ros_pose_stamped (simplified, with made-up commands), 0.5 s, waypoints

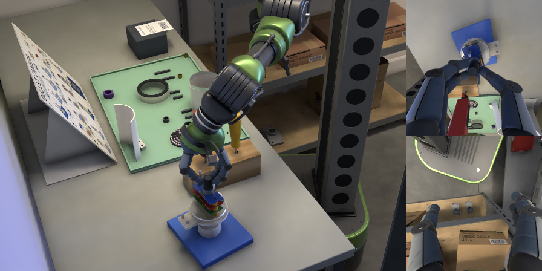R 116 -245 656, 6 15 -99, 91 40 12, 126, tips 0 -75 146, 12 74 147, -12 74 147. L 341 730 1039, -4 -1 -100, 98 18 -4, 15, tips 0 17 146, 12 -16 147, -12 -14 147. Base. Camera 298 1639 1902, 4 -77 -63, -100 -1 -4
right_pose: {position: {x: 0.1156, y: -0.2450, z: 0.6557}, orientation: {x: -0.541, y: -0.837, z: -0.080, w: 0.017}}
right_gripper: {position: 0.1261}
right_thumb: {thumb_x: 0.0000, thumb_y: -0.0749, thumb_z: 0.1456}
right_index: {index_x: 0.0115, index_y: 0.0737, index_z: 0.1467}
right_middle: {middle_x: -0.0115, middle_y: 0.0737, middle_z: 0.1467}
left_pose: {position: {x: 0.3410, y: 0.7298, z: 1.0394}, orientation: {x: -0.639, y: -0.769, z: 0.015, w: 0.011}}
left_gripper: {position: 0.0148}
left_thumb: {thumb_x: 0.0000, thumb_y: 0.0168, thumb_z: 0.1462}
left_index: {index_x: 0.0115, index_y: -0.0165, index_z: 0.1470}
left_middle: {middle_x: -0.0115, middle_y: -0.0137, middle_z: 0.1467}
base: {forward: 0.0000, left: 0.0000, turn_left: 0.000}

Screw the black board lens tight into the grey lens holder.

right_pose: {position: {x: 0.1157, y: -0.2458, z: 0.6553}, orientation: {x: -0.544, y: -0.835, z: -0.081, w: 0.018}}
right_index: {index_x: 0.0115, index_y: 0.0736, index_z: 0.1468}
right_middle: {middle_x: -0.0115, middle_y: 0.0736, middle_z: 0.1468}
left_pose: {position: {x: 0.3410, y: 0.7298, z: 1.0394}, orientation: {x: -0.386, y: -0.923, z: 0.014, w: 0.005}}
left_gripper: {position: 0.0140}
left_thumb: {thumb_x: 0.0000, thumb_y: 0.0156, thumb_z: 0.1455}
left_index: {index_x: 0.0115, index_y: -0.0149, index_z: 0.1461}
left_middle: {middle_x: -0.0115, middle_y: -0.0138, middle_z: 0.1462}
base: {forward: -0.0001, left: -0.0001, turn_left: 0.000}
